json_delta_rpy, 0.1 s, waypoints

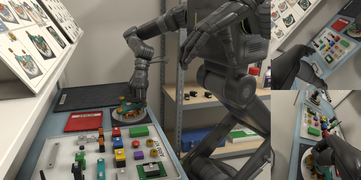R 329 -89 802, 3 1 -100, 61 79 2, 0, tips 26 55 117, 24 59 127, 5 44 121, -10 43 56, -22 41 51. L 303 263 1052, -1 0 -100, -91 41 1, 96, tips 15 12 123, 21 -106 124, 4 -106 125, -13 -107 122, -28 -104 102. Base. Camera 648 648 1185, -34 -86 -38, -92 38 -4

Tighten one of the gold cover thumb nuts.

{"right": {"position": {"x": -4.3, "y": -1.1, "z": 3.7}, "rotation": {"roll": -0.2, "pitch": 0.7, "yaw": 0.2}, "thumb": {"thumb_x": -5.9, "thumb_y": 3.5, "thumb_z": -2.5}, "index": {"index_x": -3.0, "index_y": -15.5, "index_z": -7.0}, "middle": {"middle_x": -0.5, "middle_y": 2.0, "middle_z": -1.5}, "ring": {"ring_x": 0.0, "ring_y": -0.5, "ring_z": 2.5}, "little": {"little_x": 0.5, "little_y": -1.0, "little_z": 2.0}}, "left": {"position": {"x": -0.1, "y": -0.4, "z": 0.1}, "rotation": {"roll": 0.1, "pitch": 0.0, "yaw": 0.0}}, "base": {"forward": -0.1, "left": -0.1, "turn_left": 0.0}}
